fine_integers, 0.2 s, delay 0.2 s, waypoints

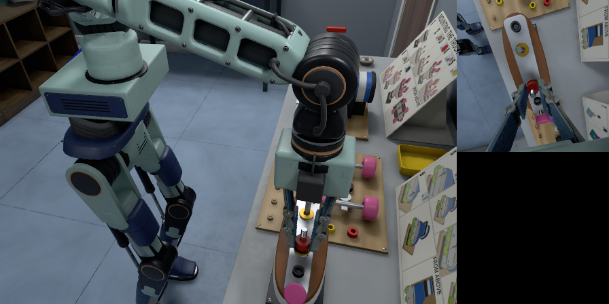R 495 -375 224, 0 0 -100, 100 -9 0, 23. Base. Camera 462 -741 684, -17 76 -63, 98 18 -4
49451,-37494,22388,23195,21164,16,2268,0,0,0

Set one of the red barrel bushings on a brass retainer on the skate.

49460,-37492,21521,23175,21274,52,52,-1,9,0
